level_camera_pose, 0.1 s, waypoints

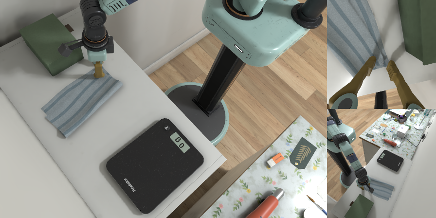R -118 703 452, -5 100 -1, -17 0 99, 30. Camera 728, 10 90 42, 99 -11 0
R471676363495600499483500599030

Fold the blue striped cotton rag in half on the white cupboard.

R470677362495600499483500599000
